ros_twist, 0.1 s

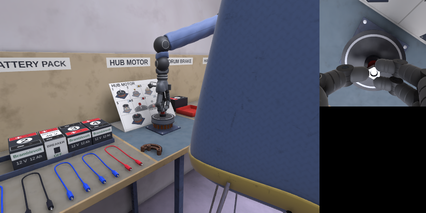R 584 -378 111, 1 0 -100, 25 -97 0, 7, tips 0 -17 158, 15 13 160, -15 11 161. Base. Camera 41 414 386, 56 -79 -25, -82 -58 -2

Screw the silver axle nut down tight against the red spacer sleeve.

twist: {linear: {x: 0.003, y: 0.002, z: -0.002}, angular: {x: 0.02, y: -0.04, z: -1.77}}
gripper: {position: 0.000}
thumb: {thumb_x: 0.000, thumb_y: 0.000, thumb_z: 0.000}
index: {index_x: 0.000, index_y: 0.000, index_z: 0.000}
middle: {middle_x: 0.000, middle_y: -0.011, middle_z: -0.005}
cmd_vel: {linear: {x: 0.000, y: 0.000}, angular: {z: 0.00}}
